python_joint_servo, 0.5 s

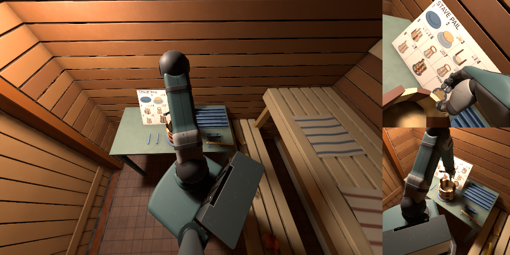R joints 43 44 118 -14 -3, 436 -333 967, -8 4 -100, 75 -65 -9, 31, tips 15 24 124, 24 70 125, 6 70 125. Torso joints 807. Base. Head -55 56. Camera -20 115 1746, 32 -46 -83, -82 -57 0
arm.servo_j([0.753, 0.762, 2.062, -0.241, -0.046])
arm.gripper.move(0.031)
arm.move_thumb(0.015, 0.024, 0.124)
arm.move_index(0.024, 0.070, 0.125)
arm.move_middle(0.006, 0.070, 0.125)
torso.move(0.807)
base.move(0.000, 0.000, 0.000)
head.move(-0.965, 0.981)

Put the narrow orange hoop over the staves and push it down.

arm.servo_j([0.735, 0.811, 1.737, 0.485, -0.029])
arm.gripper.move(0.052)
arm.move_thumb(0.015, 0.013, 0.124)
arm.move_index(0.024, 0.080, 0.125)
arm.move_middle(0.006, 0.080, 0.125)
